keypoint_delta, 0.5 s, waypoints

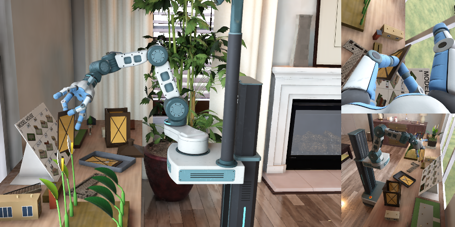R -408 358 1416, -37 61 -70, -90 -4 44, 0, tips 0 -10 153, 99 0 155, 0 6 151, -98 0 156. Base. Camera 673, 1 24 97, 100 -3 0

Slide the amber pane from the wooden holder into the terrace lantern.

R571417571421503564436503580t500521486i500500500m500471476r500500501 B500500500
